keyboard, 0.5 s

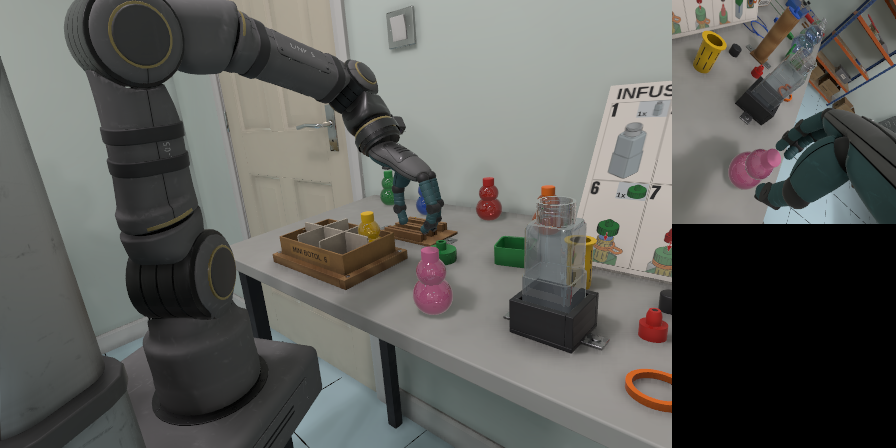R 90 187 577, -1 100 0, 55 0 -83, 40, tips 12 13 105, 18 66 106, 3 65 106. Base. Camera 314, -4 29 95, 99 13 0

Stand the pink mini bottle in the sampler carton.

> d4 f4 s13 e2
